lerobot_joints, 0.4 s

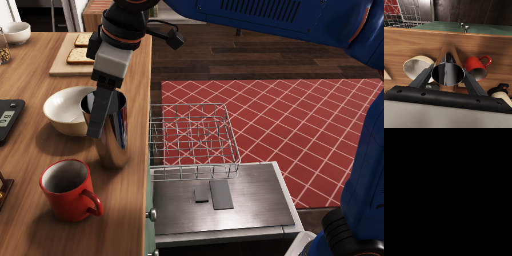R joints -41 5 76 0 79 1, 773 360 1029, 26 22 -94, -65 76 0, 85. Camera 344 615 1398, 48 -60 -64, -76 -64 4
{"j1.pos": -40.7, "j2.pos": 4.9, "j3.pos": 76.0, "j4.pos": -0.3, "j5.pos": 79.3, "j6.pos": 0.5, "grip.pos": 66}

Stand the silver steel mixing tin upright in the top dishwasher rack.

{"j1.pos": -40.8, "j2.pos": 5.2, "j3.pos": 72.9, "j4.pos": -0.4, "j5.pos": 82.1, "j6.pos": 0.5, "grip.pos": 59}
